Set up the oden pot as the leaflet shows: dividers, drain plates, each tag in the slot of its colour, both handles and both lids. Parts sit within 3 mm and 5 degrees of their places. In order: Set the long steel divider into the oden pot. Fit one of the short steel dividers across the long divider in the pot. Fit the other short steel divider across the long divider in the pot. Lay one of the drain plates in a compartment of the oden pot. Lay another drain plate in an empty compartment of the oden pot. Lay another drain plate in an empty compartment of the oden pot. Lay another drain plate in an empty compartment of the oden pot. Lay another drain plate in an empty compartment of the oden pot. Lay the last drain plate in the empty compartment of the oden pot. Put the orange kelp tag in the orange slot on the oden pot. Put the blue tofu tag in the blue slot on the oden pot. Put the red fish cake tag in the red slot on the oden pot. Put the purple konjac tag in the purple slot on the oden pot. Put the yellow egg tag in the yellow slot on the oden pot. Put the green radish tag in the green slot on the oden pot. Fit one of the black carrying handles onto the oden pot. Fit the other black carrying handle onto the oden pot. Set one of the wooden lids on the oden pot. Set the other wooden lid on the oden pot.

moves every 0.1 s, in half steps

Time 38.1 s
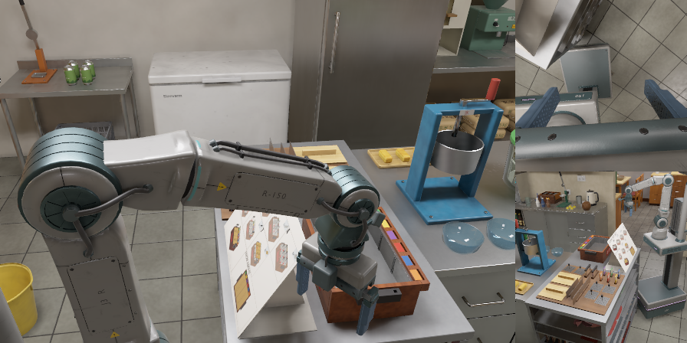C532 R531646375500600500573500431110e454565346

R502502496
R502498499
R502484499e484484492
R503468498e484466492
R505454497e484456492
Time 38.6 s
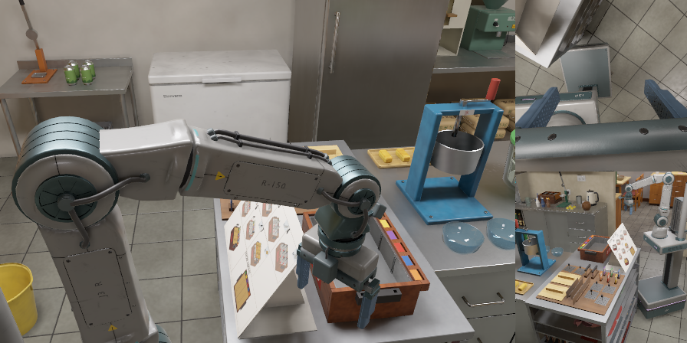C532 R531641375500600500573500431110e453562346

R503450498e483458490
R502452499e481458491
R502458499e483458493
R503460498e484458492
R503464498e484458492
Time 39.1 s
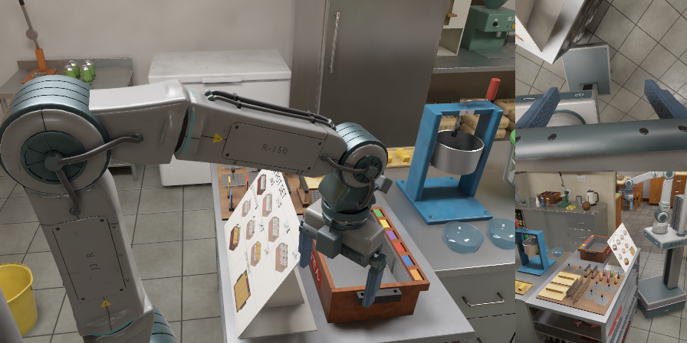C532 R532628375500600499573500431110e453550346

R502476499e485460493
R502492499
hold
hold
hold
hold
